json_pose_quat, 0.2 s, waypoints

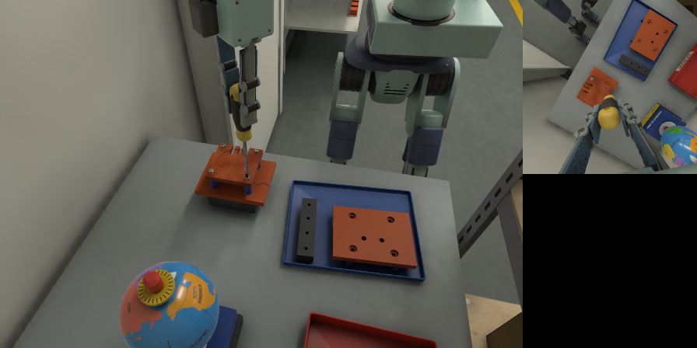R 485 -345 264, 1 -1 -100, 74 68 0, 31. Base. Camera 902 -241 589, -65 -12 -75, -14 99 -3
{"arm": {"position": [0.485, -0.345, 0.264], "rotation": [0.006, 0.403, 0.915, -0.004], "gripper": 0.031}, "base": [0.000, 0.000, 0.000]}

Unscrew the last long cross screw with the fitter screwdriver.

{"arm": {"position": [0.484, -0.344, 0.266], "rotation": [0.007, 0.297, 0.955, -0.002], "gripper": 0.022}}
